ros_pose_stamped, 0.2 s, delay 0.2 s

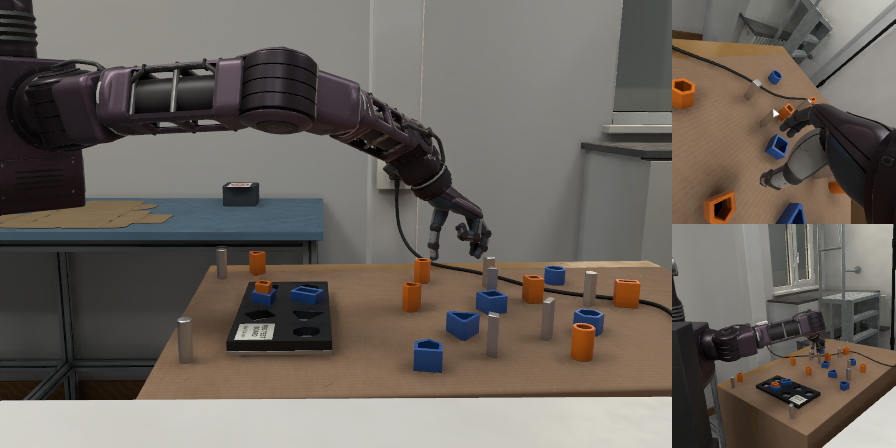R 560 -452 96, 1 1 -100, 90 -44 0, 60, tips 13 3 105, 20 75 105, 5 75 105, -8 34 56, -18 33 50. Base. Camera -229 -1012 321, 67 72 -19, 73 -68 1
pose: {position: {x: 0.5604, y: -0.4517, z: 0.0962}, orientation: {x: -0.849, y: -0.529, z: -0.005, w: 0.000}}
gripper: {position: 0.0601}
thumb: {thumb_x: 0.0130, thumb_y: 0.0027, thumb_z: 0.1049}
index: {index_x: 0.0204, index_y: 0.0755, index_z: 0.1054}
middle: {middle_x: 0.0050, middle_y: 0.0753, middle_z: 0.1051}
ring: {ring_x: -0.0085, ring_y: 0.0338, ring_z: 0.0556}
little: {little_x: -0.0182, little_y: 0.0332, little_z: 0.0498}
base: {forward: 0.0000, left: 0.0000, turn_left: 0.000}

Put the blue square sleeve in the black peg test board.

pose: {position: {x: 0.5975, y: -0.5019, z: 0.0574}, orientation: {x: -0.832, y: -0.555, z: -0.003, w: -0.002}}
gripper: {position: 0.0607}
thumb: {thumb_x: 0.0130, thumb_y: 0.0028, thumb_z: 0.1049}
index: {index_x: 0.0204, index_y: 0.0757, index_z: 0.1054}
middle: {middle_x: 0.0050, middle_y: 0.0757, middle_z: 0.1055}
ring: {ring_x: -0.0085, ring_y: 0.0338, ring_z: 0.0551}
little: {little_x: -0.0179, little_y: 0.0333, little_z: 0.0490}
base: {forward: 0.0001, left: 0.0000, turn_left: 0.000}
